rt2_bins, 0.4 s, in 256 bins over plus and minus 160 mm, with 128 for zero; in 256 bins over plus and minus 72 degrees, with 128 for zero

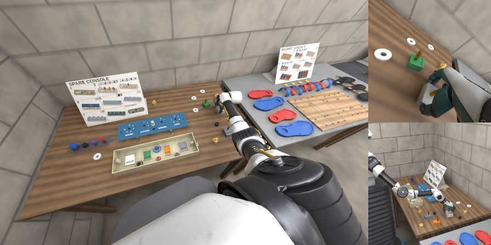R 539 -548 33, 0 0 -100, 96 -29 0, 54, tips 15 11 124, 24 80 125, 6 80 126, -10 40 66, -22 39 60. Base. Head -25 52. Camera 61 -37 704, 55 -26 -79, -42 -91 0

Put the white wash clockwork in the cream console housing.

0 128 128 130 128 128 128 159 129 140 126 127 121 127 128 122 126 128 127 124 129 128 124 128 128 128 128 128
